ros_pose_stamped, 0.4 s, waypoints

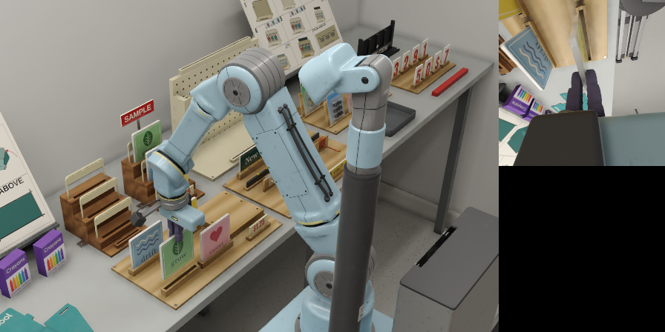R 465 54 1002, 0 0 -100, -100 0 0, 6. Base. Camera -451 921 2017, 52 -65 -55, -78 -63 1
pose: {position: {x: 0.4648, y: 0.0538, z: 1.0021}, orientation: {x: -0.708, y: 0.707, z: 0.000, w: 0.002}}
gripper: {position: 0.0062}
base: {forward: 0.0000, left: 0.0000, turn_left: 0.000}

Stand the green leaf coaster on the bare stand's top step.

pose: {position: {x: 0.5704, y: 0.0443, z: 1.0962}, orientation: {x: -0.707, y: 0.706, z: -0.015, w: 0.021}}
gripper: {position: 0.0000}
base: {forward: 0.0000, left: -0.0002, turn_left: 0.000}
